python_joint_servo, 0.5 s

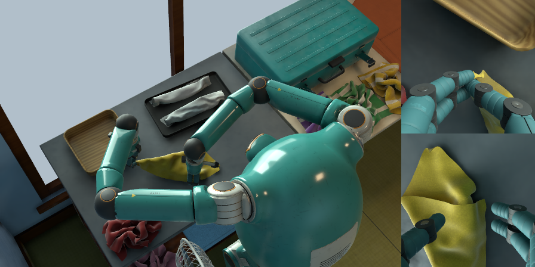R joints 97 -1 -85 84 76 -87 -34, 307 164 841, 13 -11 -99, -75 64 -17, 54, tips 0 -36 146, 12 35 147, -12 36 147. L joints 64 76 -59 103 -96 83 -19, 446 346 875, -1 3 -100, 49 -87 -3, 0, tips 0 5 146, 12 -1 146, -12 -3 148. Torso joints 475. Base. Camera -393 620 2466, 43 -29 -85, -53 -85 2
right.servo_j([1.693, -0.025, -1.491, 1.462, 1.334, -1.514, -0.587])
right.gripper.move(0.054)
right.move_thumb(0.000, -0.036, 0.146)
right.move_index(0.012, 0.035, 0.147)
right.move_middle(-0.012, 0.036, 0.147)
left.servo_j([1.109, 1.321, -1.031, 1.795, -1.677, 1.451, -0.337])
left.gripper.move(0.000)
left.move_thumb(0.000, 0.005, 0.146)
left.move_index(0.012, -0.001, 0.146)
left.move_middle(-0.012, -0.003, 0.148)
torso.move(0.475)
base.move(0.000, 0.000, 0.000)

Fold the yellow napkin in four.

right.servo_j([1.703, -0.016, -1.492, 1.444, 1.338, -1.524, -0.622])
right.gripper.move(0.114)
right.move_thumb(0.000, -0.066, 0.145)
right.move_index(0.012, 0.065, 0.147)
right.move_middle(-0.012, 0.065, 0.147)
left.servo_j([1.108, 1.321, -1.031, 1.795, -1.677, 1.451, -0.339])
left.move_thumb(0.000, -0.022, 0.129)
left.move_index(0.012, 0.018, 0.135)
left.move_middle(-0.012, 0.019, 0.135)
